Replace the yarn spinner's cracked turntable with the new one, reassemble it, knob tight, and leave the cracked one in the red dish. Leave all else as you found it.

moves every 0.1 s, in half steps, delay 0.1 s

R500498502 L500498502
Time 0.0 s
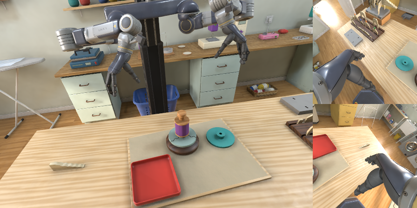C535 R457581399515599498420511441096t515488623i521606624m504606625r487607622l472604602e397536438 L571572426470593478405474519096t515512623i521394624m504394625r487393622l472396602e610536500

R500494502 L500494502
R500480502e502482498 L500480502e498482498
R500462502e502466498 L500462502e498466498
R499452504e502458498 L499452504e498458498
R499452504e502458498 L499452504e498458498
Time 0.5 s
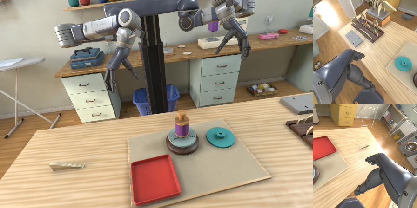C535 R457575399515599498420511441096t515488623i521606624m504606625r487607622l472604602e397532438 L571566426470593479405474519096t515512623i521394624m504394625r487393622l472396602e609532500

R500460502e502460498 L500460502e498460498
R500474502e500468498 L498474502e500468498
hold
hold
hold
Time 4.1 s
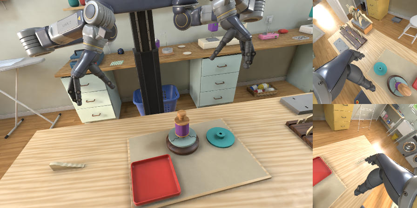C535 R440567366515599496417511446096t515488623i521606624m504606625r487607622l472604602e382530406 L555558387469593480407474524096t515512623i521394624m504394625r487393622l472396602e597529454

hold
hold
hold
hold
hold
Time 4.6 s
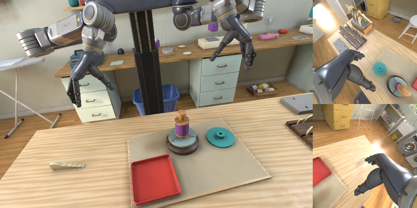C535 R439568365515599497417511446096t515488623i521606624m504606625r487607622l472604602e382530406 L554559385469593480407474524096t515512623i521394624m504394625r487393622l472396602e597530454

hold
Lr500504501
Li501500500m501500500r500524499l501512505
Li502500500m502500500r501558481l504543504
Li502500500r502560455l507563481
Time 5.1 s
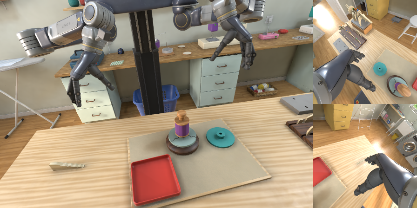C535 R439568365515599497417511446096t515488623i521606624m504606625r487607622l472604602e382530406 L555559385469593480407474524096t515512623i522395624m505394625r487422620l473412608e597530454

Lr503538450l506550456
Lr502511467l503522458
hold
Ll500499492
Lr500500496l500500495
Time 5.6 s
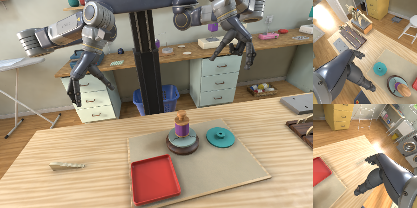C535 R439568365515599497417511446096t515488623i521606624m504606625r487607622l472604602e382530406 L555559385469593480407474524096t515512623i523394624m506394625r490460570l479461563e597530454

Rr500497501
Ri501500500m501500500r500476499l501488505
Ri502500500m502500500r501442481l505457504
Rr502440455l507437481
Ri502500500r502462451l505450456
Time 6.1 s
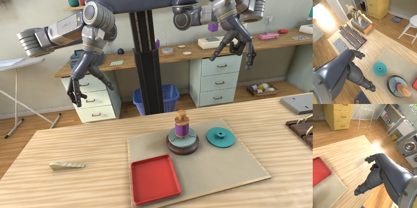C535 R439568365515599497417511446096t515488623i523605624m506606625r488551603l476561605e382530406 L555559385469593480407474524096t515512623i523394624m506394625r490460567l479461559e597530454

Rr501489467l503477458
Rr501499488
Rl500501491
R502500502t500505501i500491501m500494500r500500495l500501495 L498500502500502500500t500495501i501509501m500506500
R509504505497496496500t500512501i500486501m500488500e498498502 L496500501498506500500t500488501i501515501m500512500e501496504
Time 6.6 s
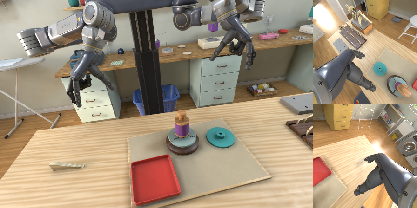C535 R440568365515599497417511446096t515489623i524603625m506605625r490540569l478539561e383530406 L554559385469593481407474525096t515511623i523397625m506395625r490460567l479461559e597530454

R521510509491492491500m500488500e491494507 L494502499496514499500i500514500m500512500e504488513
R533516512488490484500t500506500i500496500m500495500r500500499e487486510 L492504499496522499500t500487500i500511500m500512500e508488519
R545522514484486480500t500504500i500499500m500496500e486488512 L490506499494530497500t500487500i500512500m500512500e508500517
R549528514481484477500t500506501i500497500e487512510 L486508496492534497500t500486500i500506500m500512500e508512515
R551530515481482475500t500502500i500499500m500499500e487536508 L486510496492536499500t500494500i500505500m500505500
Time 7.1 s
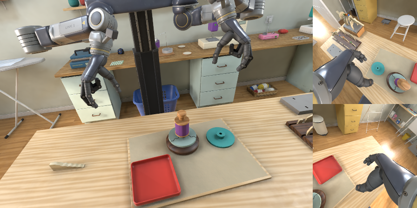C535 R449572367528595488424515437077t515501624i524592625m506594625r490540566l478539559e380528408 L552560385467593483413477544063t515493624i524417625m506413625r490460567l479461559e599528457

R553530515481482475500t500501500m501499500e487544506 L487508494494536499500t500496500i500503500m500505500
R553530515479482475500e491556507 L485508494494536499500t500495500i500504500r500499499e501512504
R553528515479482475500m500499500e493568509 L484508496492536499500t500501500i500501500m501501500e507526511
R552528517481482475500e495566511 L486508496492536499500t500493500i500504500m500504500e503546508
R554530517481482475500e496560514 L486508496492536499500t500501500i500499500m500501500
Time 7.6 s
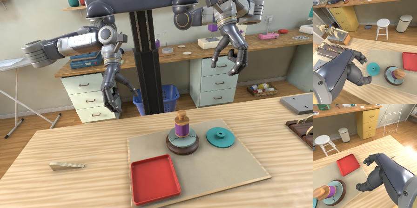C535 R464581370552583479440517422074t515503624i524591626m506592625r490540566l478539559e377541410 L548563383463592490433481572051t515486624i524421625m506419625r490459566l479461559e601534462

R553530515481482475500e498556518 L485508494492536497500i500499500m500501500
R553530513481482475500e497560520 L484510496492534497500t500502500
R549532510479482475500e499562526 L484508496492534499500
R545538508479484475500e495568536 L484506496492536499500
R540544503481484475500e496572546 L486508496492536499500
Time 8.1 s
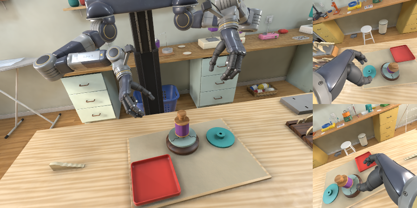C535 R481590373575561476461513409073t515503624i524591626m506592625r490540566l478539559e377561417 L544566381462593497465489593050t515486624i524421625m506421625r490459566l479461559e601544464

R535550496481482475500e497574556 L486510496494536499500
R531556494479482475500e500576563 L485508494494536497500
R527556493481484477500e509580570 L483506494492536497500
R523550493482486480500e522584577 L482508496492536499500
R517536496488490484500e526568568 L484508496492536499500
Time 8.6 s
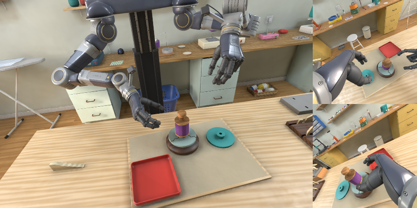C535 R491603372590539481478503402073t515503624i524591626m506592625r490540566l478539559e378583435 L540568379464593504498495600050t515486624i524421625m506421625r490459566l479461559e600549463

R510522499493494491500e522546547 L484508496492536499500
R502510498e511522522 L484508496492536497500
R498504498498500500500e503504504 L485508494492534497500
Re500498498 L485508494492534499500
L484508496494536499500
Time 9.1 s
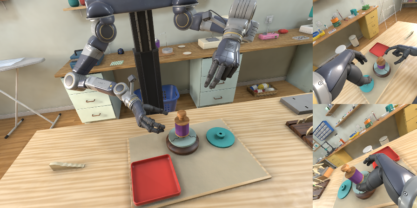C535 R493606372592534482481500402073t515503624i524591626m506592625r490540566l478539559e381589442 L536571378468594509532502595050t515486624i524421625m506421625r490459566l479461559e598554460

L484508496494536497500
L482508496492536497500
L482508496492536499500
L484508496492536499500
L484508496492536497500
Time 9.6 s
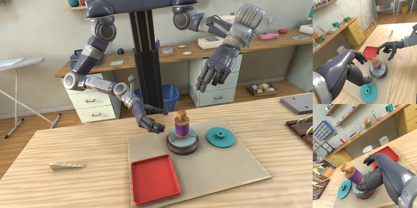C535 R493606372592534482481500402073t515503624i524591626m506592625r490540566l478539559e381589442 L532573376473595513563507578050t515486624i524421625m506421625r490459566l479461559e593557453

L482508498492536497500
L482508496494536497500
L484508496494536499500
L484506496492536499500e482492469
L484508496492536497500
